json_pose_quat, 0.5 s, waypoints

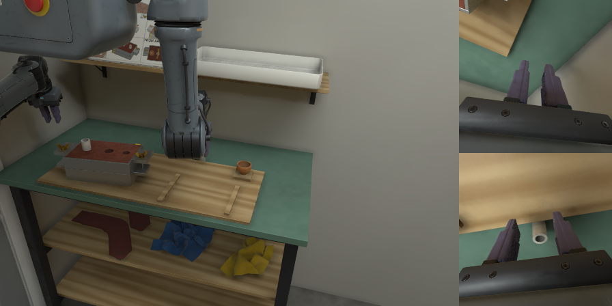R 432 -161 70, 15 0 -99, 0 100 0, 51. L 334 348 160, 28 9 -96, -32 95 0, 22. Base. Camera -598 -504 651, 86 19 -47, 24 -97 5
{"right": {"position": [0.432, -0.161, 0.070], "rotation": [0.074, -0.002, 0.997, -0.001], "gripper": 0.051}, "left": {"position": [0.334, 0.348, 0.160], "rotation": [0.147, -0.162, 0.976, 0.023], "gripper": 0.022}, "base": [0.000, 0.000, 0.000]}

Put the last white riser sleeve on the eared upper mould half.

{"right": {"position": [0.479, -0.160, 0.042], "rotation": [0.079, -0.001, 0.997, 0.000]}, "left": {"position": [0.334, 0.347, 0.160]}}
